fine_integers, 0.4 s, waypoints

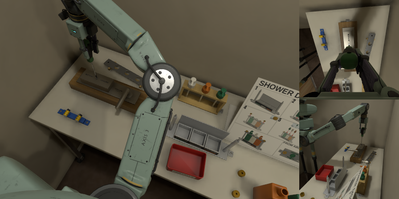R 603 409 253, 0 0 -100, 99 10 0, 30. Base. Camera 253 -38 797, 47 23 -85, 54 -84 7
60327,40898,25290,-21021,-23320,61,3026,0,0,0

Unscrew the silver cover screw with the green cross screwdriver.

60362,40855,25258,-28994,-12051,50,2098,-3,3,0
